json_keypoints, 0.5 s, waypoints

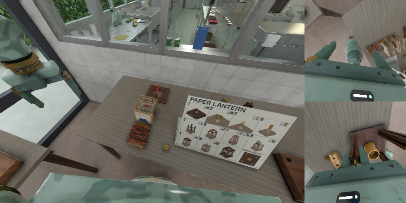R 263 -789 985, 0 -1 -100, -99 17 0, 24. L 349 364 1137, 0 0 -100, 57 -82 0, 110. Base. Camera 128 6 1412, 64 5 -77, 8 -100 0
{"right": {"points": [263.2, -788.3, 1105.4, 284.3, -792.8, 985.3, 241.4, -785.5, 985.4]}, "left": {"points": [349.0, 364.4, 1256.6, 385.9, 310.8, 1136.7, 311.7, 417.5, 1136.5]}, "base": [0.0, 0.0, 0.000]}

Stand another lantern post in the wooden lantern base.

{"right": {"points": [263.3, -787.8, 1093.1, 273.0, -790.4, 973.1, 253.0, -787.0, 973.1]}, "left": {"points": [348.8, 364.7, 1256.2, 385.4, 311.0, 1136.2, 312.1, 418.3, 1136.2]}}
